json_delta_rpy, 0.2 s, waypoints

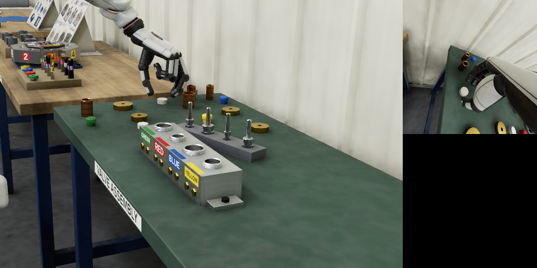R 732 -38 892, 0 -1 -100, 69 -72 1, 48, tips 21 32 176, 33 101 178, 9 101 178, -14 57 94, -30 55 85. Base. Camera -371 -1202 1275, 71 64 -31, 68 -73 3

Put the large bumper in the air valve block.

{"arm": {"position": {"x": -0.1, "y": -0.8, "z": -14.3}, "rotation": {"roll": 0.0, "pitch": 0.1, "yaw": 0.0}, "grip": 0.29, "thumb": {"thumb_x": 0.0, "thumb_y": 3.9, "thumb_z": 0.0}, "index": {"index_x": 0.0, "index_y": -3.9, "index_z": 0.0}, "middle": {"middle_x": 0.0, "middle_y": -4.8, "middle_z": 0.0}, "ring": {"ring_x": -0.1, "ring_y": 0.0, "ring_z": -0.2}, "little": {"little_x": 0.2, "little_y": 0.5, "little_z": -0.4}}}
